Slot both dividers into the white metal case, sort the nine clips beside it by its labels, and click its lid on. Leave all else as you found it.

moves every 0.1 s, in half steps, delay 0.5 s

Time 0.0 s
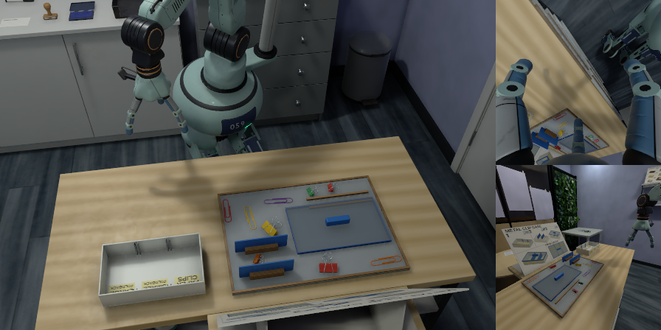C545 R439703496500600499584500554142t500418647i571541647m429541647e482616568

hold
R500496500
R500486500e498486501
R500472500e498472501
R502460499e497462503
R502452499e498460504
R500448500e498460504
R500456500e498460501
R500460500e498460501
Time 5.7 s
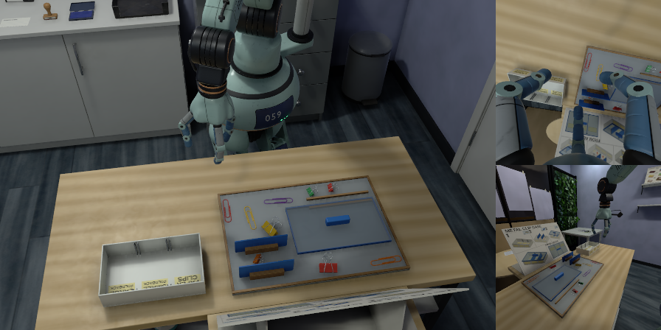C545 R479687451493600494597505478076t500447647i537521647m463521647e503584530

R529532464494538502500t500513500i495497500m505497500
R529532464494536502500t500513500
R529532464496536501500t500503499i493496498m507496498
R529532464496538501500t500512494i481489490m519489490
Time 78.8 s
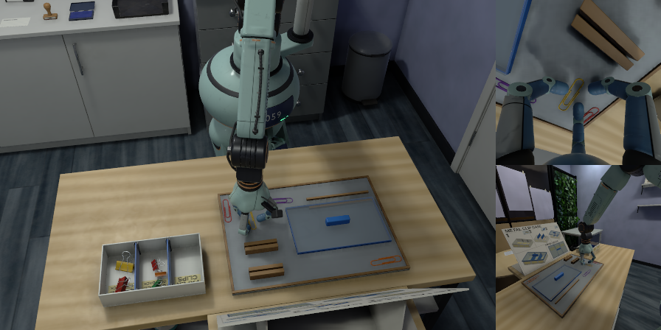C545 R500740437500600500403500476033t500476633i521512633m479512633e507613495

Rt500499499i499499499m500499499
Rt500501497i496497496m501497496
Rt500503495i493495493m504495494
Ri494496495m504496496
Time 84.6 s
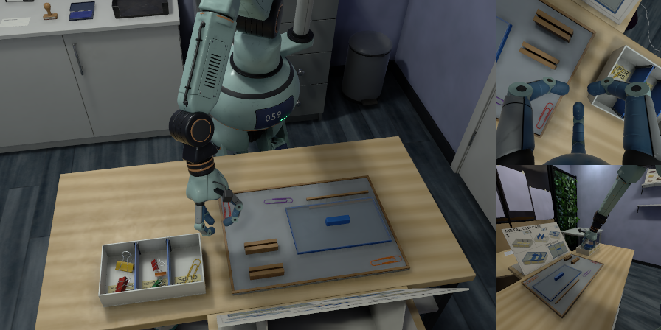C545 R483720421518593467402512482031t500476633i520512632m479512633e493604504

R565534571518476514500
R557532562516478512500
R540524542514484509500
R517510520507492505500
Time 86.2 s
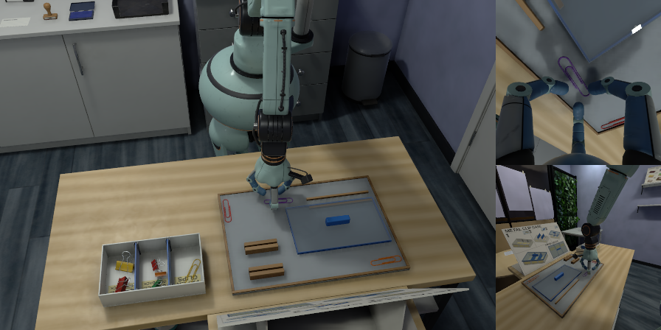C545 R514739456500600501416501445033t500475632i521512633m479512633e515603504

Rt500498498i499500498m501499498
Rt500500496i495498495m504498495
Rt500502496i493497494m506496494
Rm506497496
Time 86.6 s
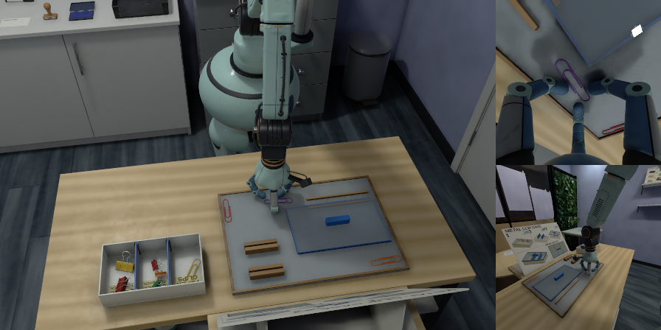C545 R514741456500600500416500445030t500477632i520511632m480512632e515604503

Ri493497497m506498497
hold
Rt500502499
hold
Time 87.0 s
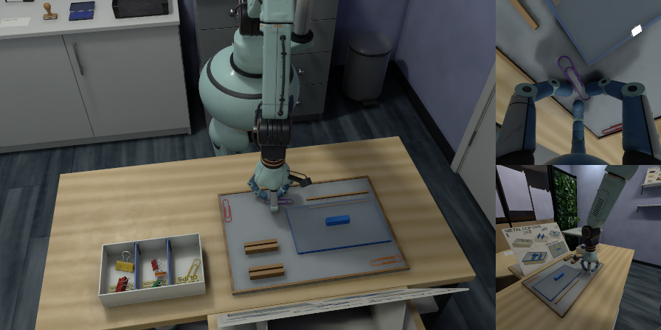C545 R514741456500600500416500445023t500482632i518509632m483509632e515604503

R501490502498496501500
R500466500496492501500
R497440497491484502500
R493422495487474503500i492497496m504499498
R489420491486468505500
R484430482486466505500
R476444473484466506500
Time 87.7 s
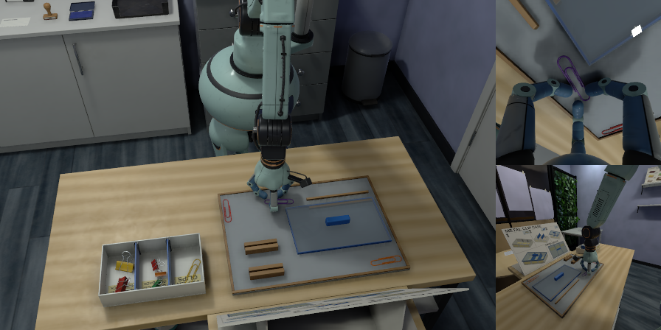C545 R514740456500600500417500444022t500482631i518509632m484509631e515604503

R464460462484466506500
R456478453484468506500m505500498
R449490441484468506500i492497495
R445498437484466506500
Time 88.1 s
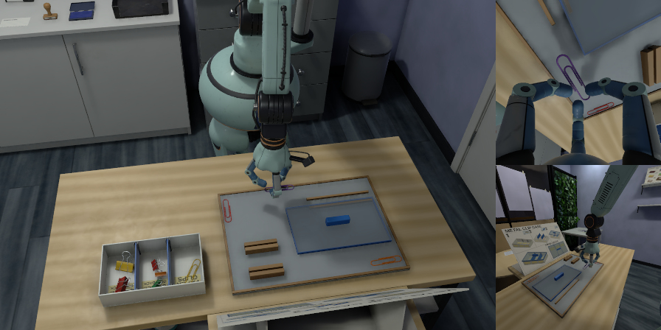C545 R513725455498600490428492431022t500482631i518509632m484508631e514594514

R442502437484466506500
R442502437483466505500
R442500437481466506500
R442500437481466506500
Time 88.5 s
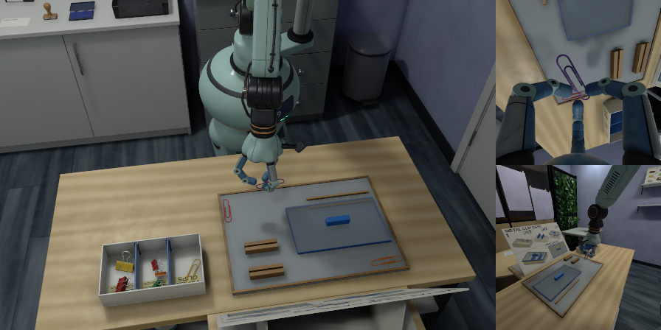C545 R506716447498598478448480417021t500482631i518509632m484509631e511590519

R440500435483466507500
R440502435483466507500
R443502435483466505500
R443504435483466505500
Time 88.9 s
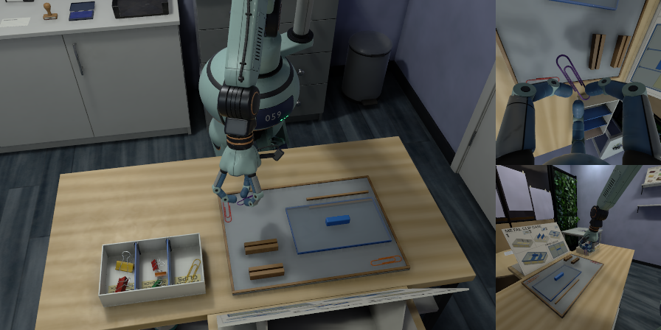C545 R493716433501594467472468409021t500482631i518509632m484509631e504594514

R440506435481466506500
R442510437481466506500
R444512440483468505500i491496494m504500499
R459510453487476503500
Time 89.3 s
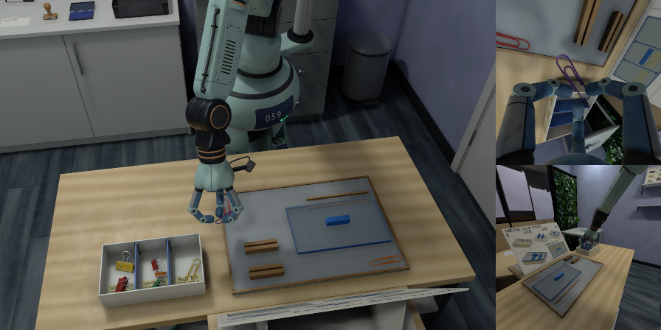C545 R480715419507590456496456410021t500482631i518509632m484509631e496600507

R482504479
hold
R501500502498500501500
hold
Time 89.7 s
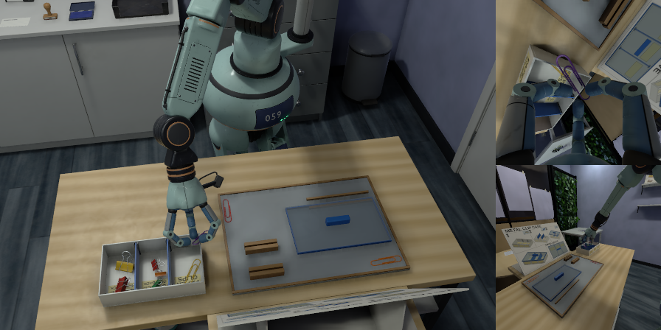C545 R468717405516584448520446418021t500482631i518509632m484509631e486610500

hold
R500532500
R500562500
R500566500
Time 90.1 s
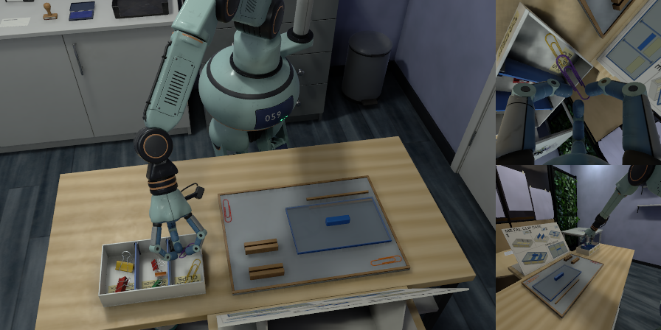C545 R463718398520581445529442424022t500482631i518509632m484509632e481617497

R500552500t500501500i493497496m503500499
R500530500i498499499m501500500
Rt500499500i501501500m499501500
Rt500497500i503502500m497502500
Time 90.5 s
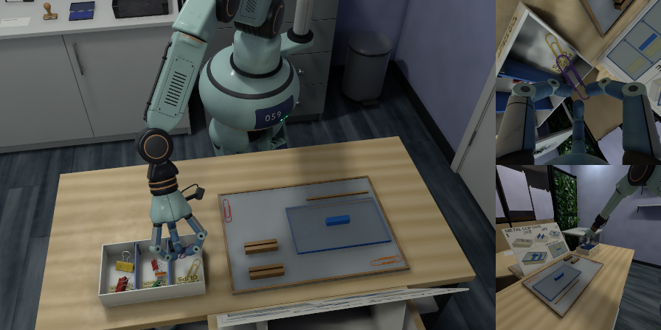C545 R463720399520581445530442424022t500482631i518509632m484509632e481618496

Rt500496500
Rt500496500m496502500
hold
Rt500498501m498501501
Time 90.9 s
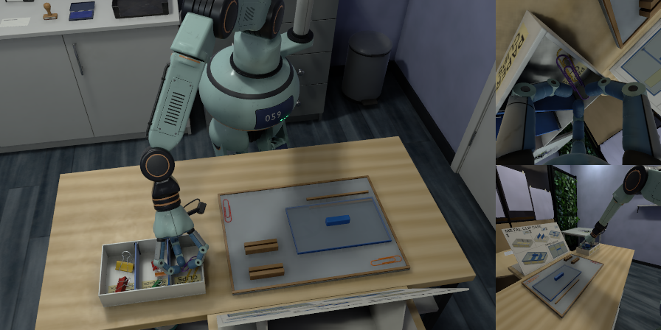C545 R463732398520581445530442424022t500482632i518509632m484509632e479625493

Ri500501501
hold
hold
hold
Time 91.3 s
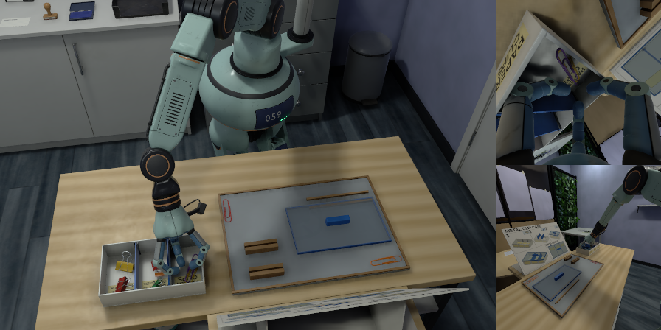C545 R463732398520581445530442424028t500478632i520511632m482511632e479625493

R500496503
R501468507503500503500
R503440516509502508500
R507440542518504514500
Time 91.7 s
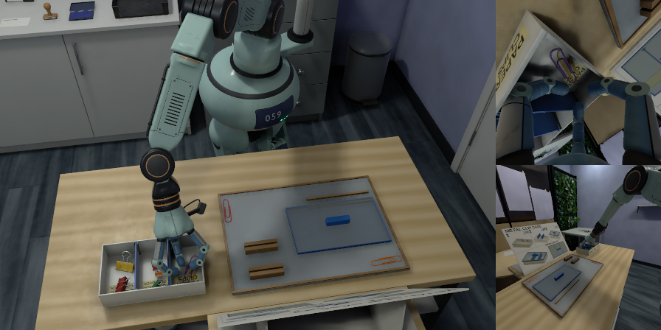C545 R463732398520581445530442424032t500476633i521512633m480512633e479625493

R513462569524504519500
R516482585527502522500
R516494595528502523500
R516500597530504522500
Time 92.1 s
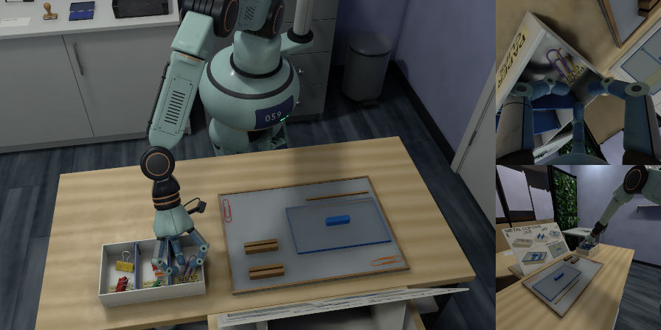C545 R463729399519582446530443424031t500476633i521512633m480512633e480622494

R516502597530504522500t500495500i505503500m495503500
R515506596530504522500t500490504i515509510m485509510
R515512596530504522500t500484512i517510513m483510513
R518516596530504522500t500483513m486508512
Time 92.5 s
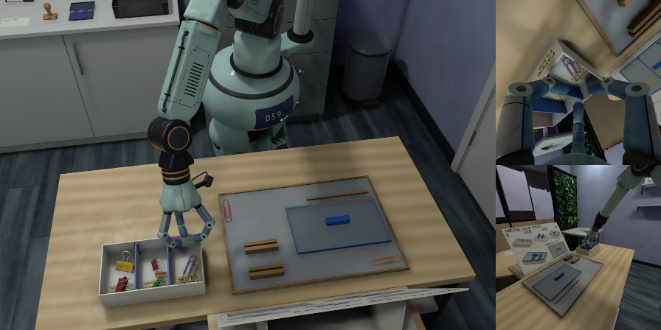C545 R465720412507591459535459416032t500476633i521512633m480512633e487609501

R515518593528504523500
R514518586527504522500i502501502
R512518574524502519500
R507512544515502511500
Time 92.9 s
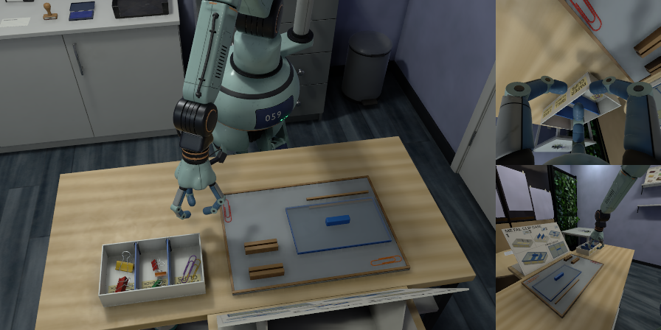C545 R468721434491597478537482409042t500472634i525515635m475515635e495600507

R503504516
hold
hold
R505506493503504497500t500504496i495497494m505497494
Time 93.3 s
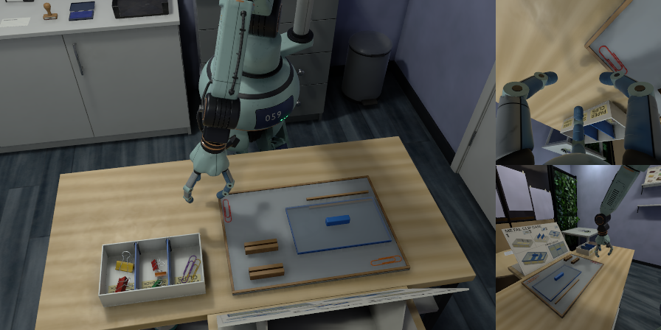C545 R471725454476597498535506407074t500455647i539522646m461523647e501597510

R509512486503508495500t500509492i490494487m510494487
R512514484505510493500t500511489i489494487m511494487
R512512484503510492500t500512489i490494491m509494491
R511512482503510492500t500509493i490494496m509494496
